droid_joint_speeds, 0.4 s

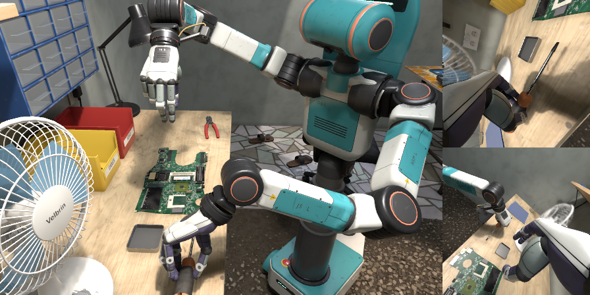R joints 132 44 -103 88 115 -66 -1, 579 -140 1166, 0 0 -100, 71 70 0, 58, tips 15 11 122, 23 84 123, 6 84 123, -9 32 79, -18 32 70. L joints 73 20 -51 76 45 -72 -22, 717 71 934, 34 29 -90, -58 81 5, 23, tips 15 -23 122, 21 -61 122, 3 -61 123, -13 -57 119, -28 -57 108. Torso joints 329. Camera 917 402 1455, -57 -63 -53, -74 67 0

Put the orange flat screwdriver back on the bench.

[-0.03, -0.02, 0.02, -0.11, 0.16, -0.05, -0.31, 0.37, 0.000, 0.000, 0.000, 0.000, 0.000, 0.000, 0.000, 0.000, 0.000, 0.000, 0.000, 0.000, 0.000, 0.000, 0.000, -0.11, 0.01, 0.03, -0.12, 0.06, 0.13, -0.05, 0.91, 0.000, 0.000, 0.000, 0.000, 0.000, 0.000, 0.000, 0.000, 0.000, 0.000, 0.000, 0.000, 0.000, 0.000, 0.000, -0.002]
